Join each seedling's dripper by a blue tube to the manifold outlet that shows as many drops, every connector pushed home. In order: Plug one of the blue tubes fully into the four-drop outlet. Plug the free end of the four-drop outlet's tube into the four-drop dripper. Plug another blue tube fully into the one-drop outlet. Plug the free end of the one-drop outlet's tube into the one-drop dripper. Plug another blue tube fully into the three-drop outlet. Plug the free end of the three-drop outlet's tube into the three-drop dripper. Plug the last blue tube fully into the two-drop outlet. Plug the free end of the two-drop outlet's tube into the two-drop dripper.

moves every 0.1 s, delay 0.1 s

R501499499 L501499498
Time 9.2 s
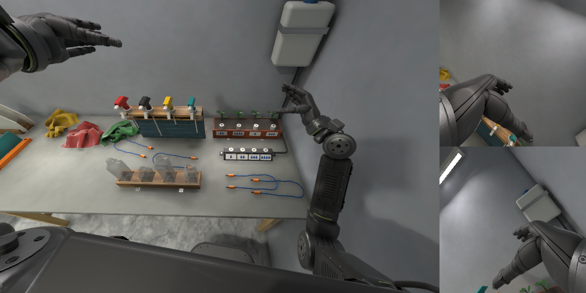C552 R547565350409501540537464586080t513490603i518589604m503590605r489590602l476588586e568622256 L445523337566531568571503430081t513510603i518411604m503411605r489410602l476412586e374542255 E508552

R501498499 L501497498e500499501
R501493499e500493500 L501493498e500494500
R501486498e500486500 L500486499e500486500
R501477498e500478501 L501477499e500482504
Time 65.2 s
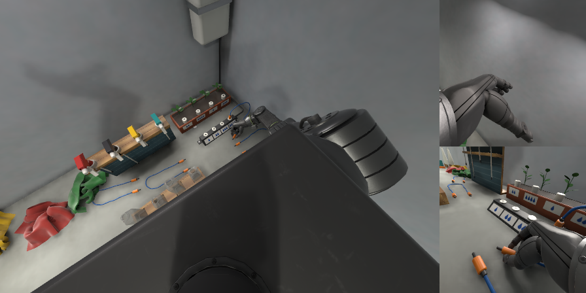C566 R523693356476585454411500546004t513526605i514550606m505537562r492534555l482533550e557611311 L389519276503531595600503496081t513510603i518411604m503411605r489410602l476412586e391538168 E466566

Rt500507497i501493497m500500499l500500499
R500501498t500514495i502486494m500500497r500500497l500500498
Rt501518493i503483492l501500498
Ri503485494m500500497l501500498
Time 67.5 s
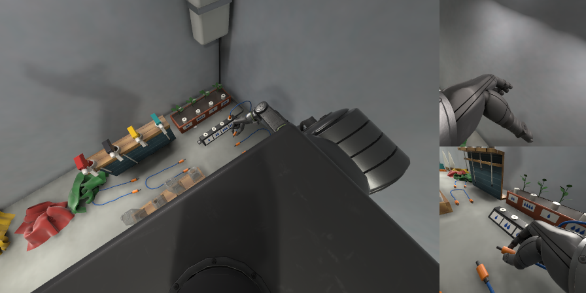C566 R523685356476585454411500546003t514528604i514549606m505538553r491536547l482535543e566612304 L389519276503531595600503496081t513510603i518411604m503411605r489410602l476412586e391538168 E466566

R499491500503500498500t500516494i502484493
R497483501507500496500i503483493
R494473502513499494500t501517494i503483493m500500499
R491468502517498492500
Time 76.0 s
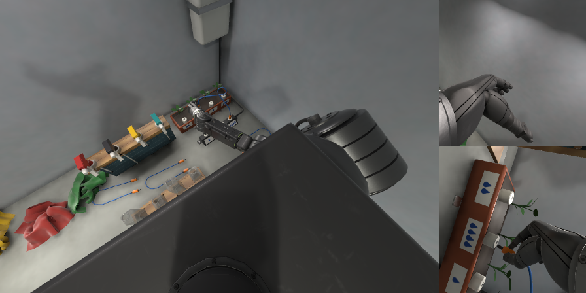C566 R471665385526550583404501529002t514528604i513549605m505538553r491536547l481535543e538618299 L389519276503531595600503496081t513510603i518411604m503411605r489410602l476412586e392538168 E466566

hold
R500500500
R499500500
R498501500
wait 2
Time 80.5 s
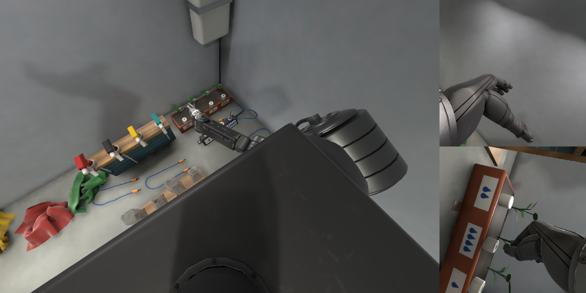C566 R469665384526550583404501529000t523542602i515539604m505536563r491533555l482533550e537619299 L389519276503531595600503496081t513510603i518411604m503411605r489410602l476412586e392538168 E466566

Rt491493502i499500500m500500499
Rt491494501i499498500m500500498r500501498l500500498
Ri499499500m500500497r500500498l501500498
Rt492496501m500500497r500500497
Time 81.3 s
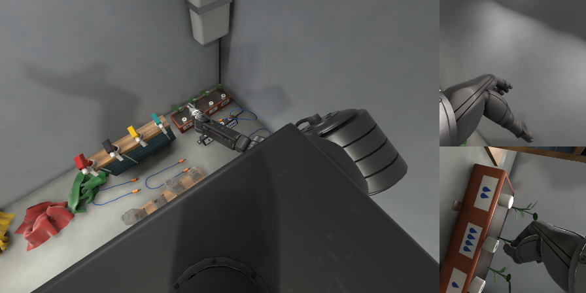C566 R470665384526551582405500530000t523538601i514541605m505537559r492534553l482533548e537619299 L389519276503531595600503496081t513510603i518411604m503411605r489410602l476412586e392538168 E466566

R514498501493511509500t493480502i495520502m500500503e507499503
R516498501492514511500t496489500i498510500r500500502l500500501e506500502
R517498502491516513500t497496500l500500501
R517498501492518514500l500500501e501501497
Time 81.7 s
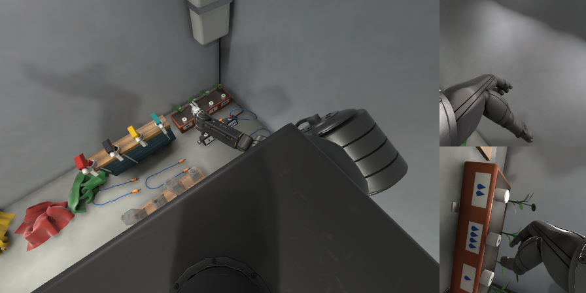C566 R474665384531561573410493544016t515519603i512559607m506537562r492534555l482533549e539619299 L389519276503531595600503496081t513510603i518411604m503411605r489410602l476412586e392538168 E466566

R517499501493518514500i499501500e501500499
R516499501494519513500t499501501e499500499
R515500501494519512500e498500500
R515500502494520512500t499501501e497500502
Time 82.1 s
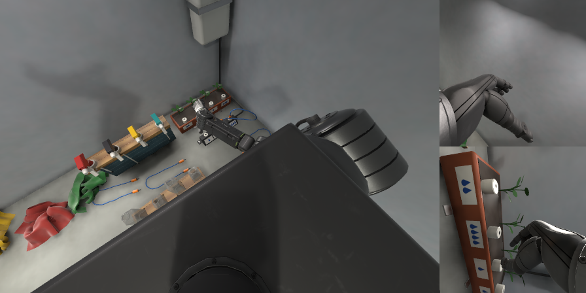C566 R479665384535571561424484563016t514519604i512560607m506537562r492534555l482533550e539619298 L389519276503531595600503496081t513510603i518411604m503411605r489410602l476412586e392538168 E466566

R514500502495520511500e497498505
R514500502495521511500e497497507
R514501501495521510500e494497505
R514501501494521510500e493497506
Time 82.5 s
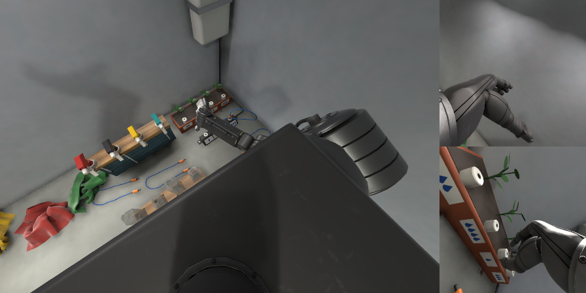C566 R484666385538580547443480580016t513520604i512560607m506537562r492534555l482533550e539618300 L389519276503531595600503496081t513510603i518411604m503411605r489410602l476412586e392538168 E466566

R513502501494521509500e493497508
R513502502494521509500e494495511
R513503502494521508500t499500500e494494512
R513503502493521509500e493494510
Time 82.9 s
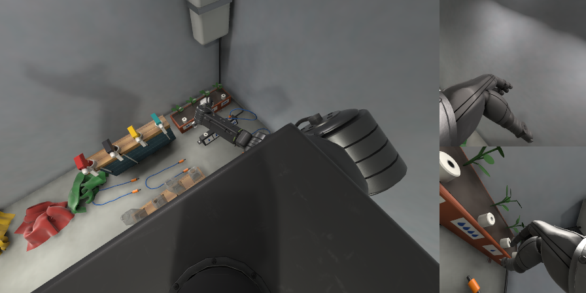C566 R488667385539586534463481591016t513520604i512560607m506537562r492534555l482533550e537617302 L389519276503531595600503496081t513510603i518411604m503411605r489410602l476412586e392538168 E466566

R514504501493521509500
R514504501493521509500
R514505501492521509500
R514506501492520509500
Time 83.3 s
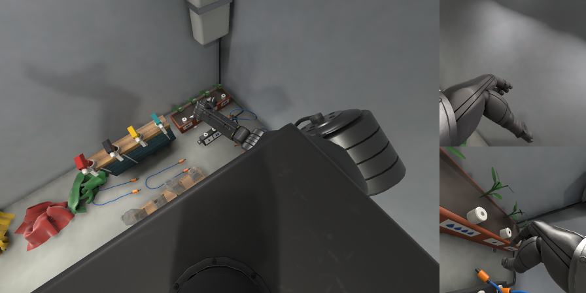C566 R492669385535592515492487599016t513520604i512560607m506537562r492534555l482533550e534616304 L389519276503531595600503496081t513510603i518411604m503411605r489410602l476412586e392538168 E466566

R514507501492520510500
R515509500493520510500
R516511500493520510500
R516513500493519510500
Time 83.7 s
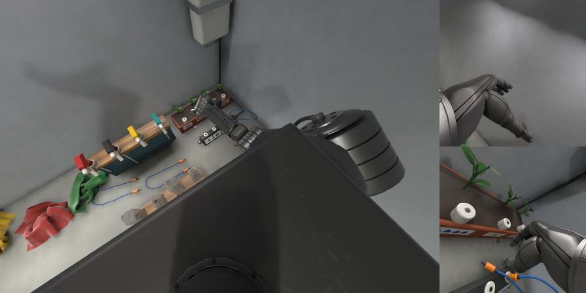C566 R497672385526597499516496599016t513520604i512560607m506537562r492534555l482533550e531615305 L389519276503531595600503496081t513510603i518411604m503411605r489410602l476412586e392538168 E466566

R516515499494517510500
R515516498496513508500
R513516498497508505500
R509511498
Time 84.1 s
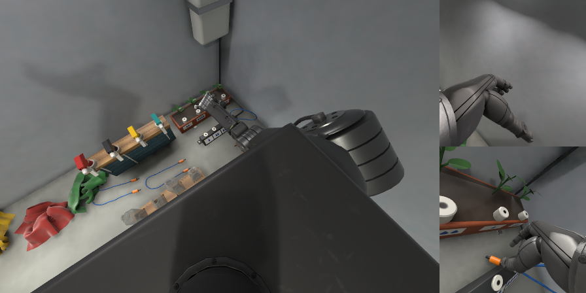C566 R501678384515598490532504595016t513520604i512560607m506537562r492534555l482533550e530614306 L389519276503531595600503496081t513510603i518411604m503411605r489410602l476412586e392538168 E466566

R505506499
hold
hold
hold
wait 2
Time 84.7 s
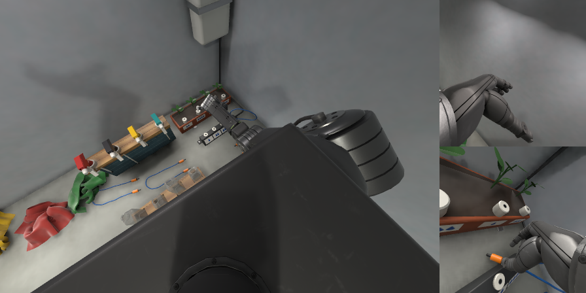C566 R502679384515598489533505594016t513520604i512560607m506537562r492534555l482533550e530614306 L389519276503531595600503496081t513510603i518411604m503411605r489410602l476412586e392538168 E466566

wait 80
R501502499t500501500
R502506499
R503513498500499501500
R503518498499499501500
R504521497499498501500
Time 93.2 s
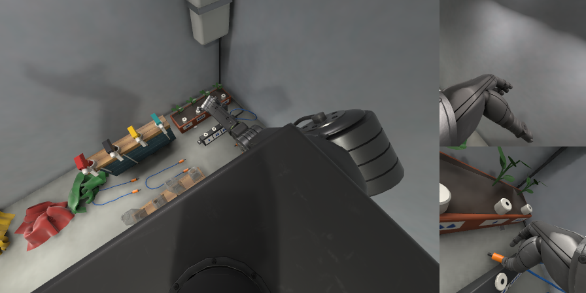C566 R502683383514598489532506595015t513521604i512560607m506537562r492534555l482533550e530614306 L389519276503531595600503496081t513510603i518411604m503411605r489410602l476412586e392538168 E466566

R503521498499498501500
R503518498499499501500
R502513498
R502508498
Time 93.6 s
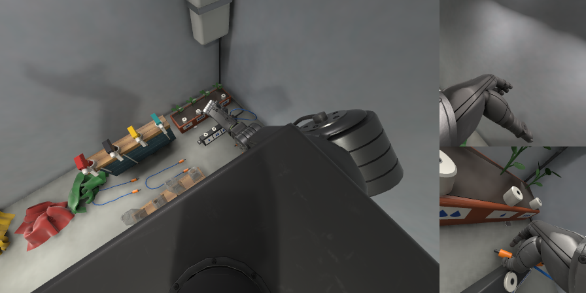C566 R503689383514598488531507595015t513521604i512560607m506537562r492534555l482533550e528613308 L389519276503531595600503496081t513510603i518411604m503411605r489410602l476412586e392538168 E466566

R502505498
hold
hold
hold
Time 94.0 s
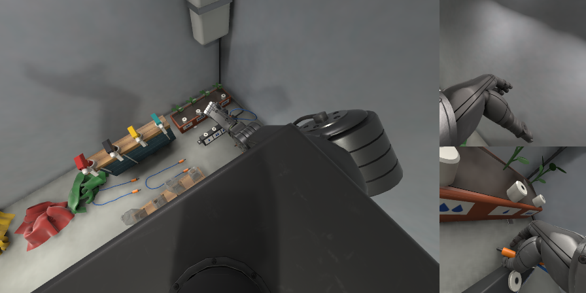C566 R503691382514598488531507595015t513521604i512560607m506537562r492534555l482533550e528613308 L389519276503531595600503496081t513510603i518411604m503411605r489410602l476412586e392538168 E466566

Rt500502500i500490500
Rt500504500i500487499
Ri500486498
Rt500504500i500491498
Rt500501500
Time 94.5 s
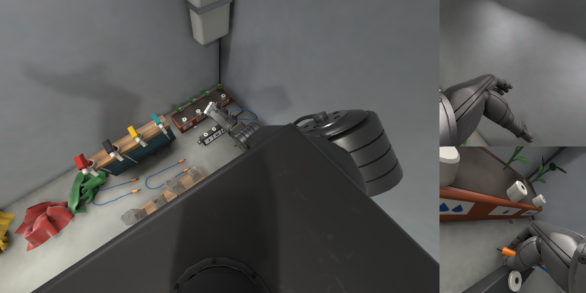C566 R503691382514598488531507595006t513524604i513548607m506537562r492534555l482533550e528613308 L389519276503531595600503496081t513510603i518411604m503411605r489410602l476412586e392538168 E466566

Rt500505499i500492498
Rt501512496i502486495m500500497r500500498l500500498
Rt502517494i503482492l501500498
Rr500500497
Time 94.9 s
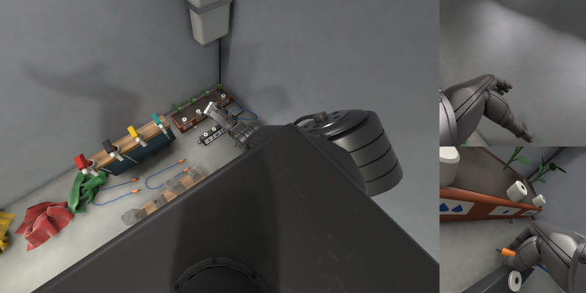C566 R503691382514598488531507595004t513524604i513546606m506537562r492534555l482533550e528613308 L389519276503531595600503496081t513510603i518411604m503411605r489410602l476412586e392538168 E466566

Rt502518494i503482492m500500497l501501498
Rr500500498
R500496500t502517495m500500497r500500498l500500498
R499492500
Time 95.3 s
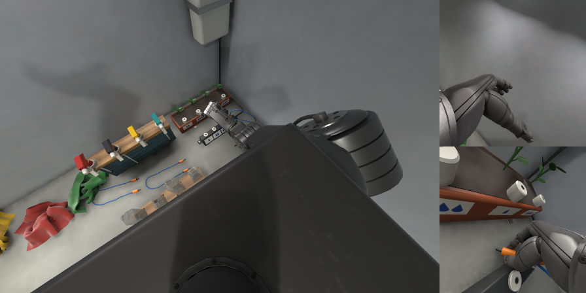C566 R503691382514598488531507595003t513525604i515545606m506537558r492534552l483533547e528613308 L389519276503531595600503496081t513510603i518411604m503411605r489410602l476412586e392538168 E466566

R496485500m500500497r500500498l500500498
R494479500
R493475499m500500498r500500498l500501498
R493475499
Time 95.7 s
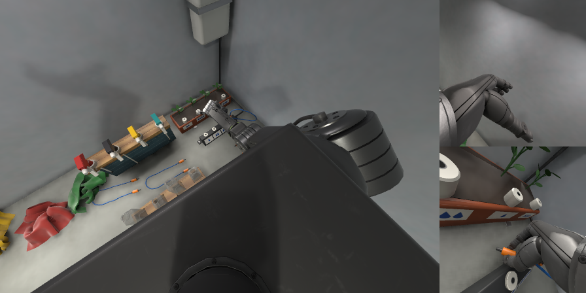C566 R501686383513598488531507595003t513525604i515545606m506537554r492534550l482533545e529614307 L389519276503531595600503496081t513510603i518411604m503411605r489410602l476412586e392538168 E466566

R495479500t503517494m500501499r500501498
R497486500
R499492500
hold
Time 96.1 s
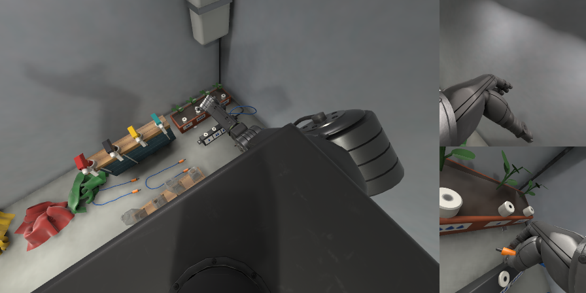C566 R499679383514598488531507595003t513525604i515545606m506538553r492534548l482534543e529614306 L389519276503531595600503496081t513510603i518411604m503411605r489410602l476412586e392538168 E466566

hold
hold
hold
hold
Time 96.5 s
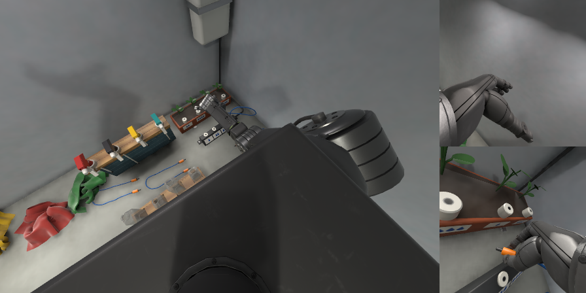C566 R499679383514598488531507595003t513525604i515545606m506538553r492534548l482534543e529614306 L389519276503531595600503496081t513510603i518411604m503411605r489410602l476412586e392538168 E466566

hold
hold
R500493499501498499500
R498487499503495497500
R496478499505491493500
